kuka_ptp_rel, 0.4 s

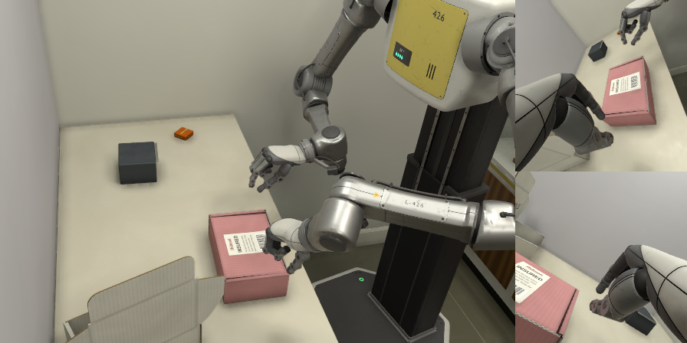R joints 9 28 -70 107 -56 -82 97, 480 -104 151, 58 -9 -81, 79 -19 58, 4, tips 16 36 135, 17 66 135, 7 47 80, -11 43 71. L joints 38 59 -51 107 89 -49 -36, 584 216 203, 3 -8 -100, -24 97 -8, 13, tips 15 -30 135, 17 -71 135, 7 -47 81, -11 -43 71. Torso joints 917. Base. Camera 1072 908 1037, -41 -70 -58, -89 46 7

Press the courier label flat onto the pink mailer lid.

R: PTP_REL {A1 6.48, A2 2.28, A3 -0.87, A4 -1.96, A5 13.87, A6 10.71, A7 -6.20}
L: PTP_REL {A1 5.16, A2 -11.00, A3 -4.65, A4 -6.23, A5 -1.18, A6 -4.28, A7 -5.22}
L: GRIP(13.0)
